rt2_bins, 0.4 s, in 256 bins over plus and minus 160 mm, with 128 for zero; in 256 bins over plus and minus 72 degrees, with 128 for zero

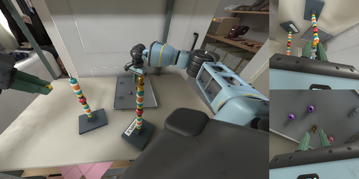R 567 -441 70, 0 0 -100, 99 10 0, 32. L 524 -13 286, 6 -59 -80, 95 -21 23, 19. Base. Head -43 40. Camera 182 -58 464, 56 -52 -65, -68 -73 0

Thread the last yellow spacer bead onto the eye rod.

0 128 128 128 128 128 128 182 140 109 148 120 151 136 223 128 128 128 128 128
